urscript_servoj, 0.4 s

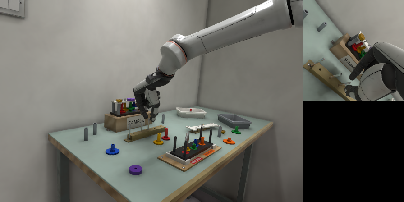R joints -41 17 91 -39 39 5, 627 404 882, 24 -20 -95, 78 62 7, 4, tips 22 48 176, 22 85 178, 9 62 105, -14 57 94, -30 56 85. Torso joints 302. Base. Camera -83 515 1065, 97 -16 -17, -15 -99 7
servoj([-0.7083, 0.2993, 1.5853, -0.6744, 0.6813, 0.0910])
rq_move(247)
set_thumb([0.022, 0.048, 0.176])
set_index([0.022, 0.085, 0.178])
set_middle([0.009, 0.062, 0.105])
set_ring([-0.014, 0.057, 0.094])
set_little([-0.030, 0.056, 0.085])
set_torso([0.302])
set_base([0.000, 0.000, 0.0000])

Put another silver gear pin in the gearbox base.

servoj([-0.7089, 0.3088, 1.6287, -0.7057, 0.6226, 0.1614])
rq_move(248)
set_thumb([0.021, 0.048, 0.176])
set_middle([0.009, 0.061, 0.106])
set_base([0.000, 0.000, -0.0001])
